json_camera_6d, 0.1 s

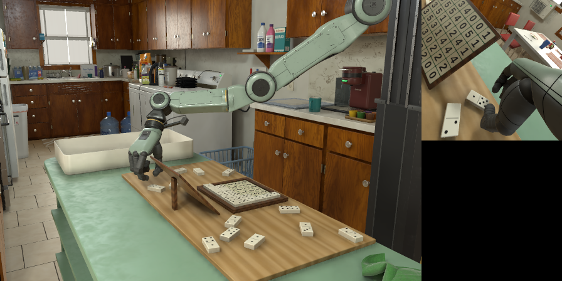R -196 125 1246, 7 98 19, -49 20 -85, 16, tips 22 31 129, 23 81 131, 8 53 89, -13 49 80. Camera 446, 0 -98 -22
{"arm": {"position": [-0.196, 0.125, 1.246], "rotation": [0.868, 0.028, -0.496, -0.491, 0.198, -0.848], "gripper": 0.016, "thumb": [0.022, 0.031, 0.129], "index": [0.023, 0.081, 0.131], "middle": [0.008, 0.053, 0.089], "ring": [-0.013, 0.049, 0.080]}}

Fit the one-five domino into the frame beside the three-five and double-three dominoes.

{"arm": {"position": [-0.198, 0.126, 1.248], "rotation": [0.869, 0.040, -0.494, -0.491, 0.198, -0.848], "gripper": 0.017, "thumb": [0.022, 0.031, 0.129], "index": [0.023, 0.081, 0.131], "middle": [0.008, 0.053, 0.090], "ring": [-0.013, 0.049, 0.080]}}
